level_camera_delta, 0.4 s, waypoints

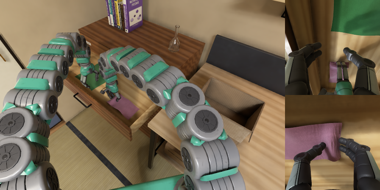R -189 819 668, 0 100 0, -75 0 66, 32, tips 0 -26 145, 12 23 147, -12 24 147. L -333 735 733, 0 100 0, 65 0 76, 56, tips 0 37 146, 12 -36 146, -12 -36 147. Camera 1488, 0 76 65, 100 0 0

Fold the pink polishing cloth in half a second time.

R505504495500500500487t500506500i500493500m500492500 L500500500500500500501t500500500i500500500m500499500
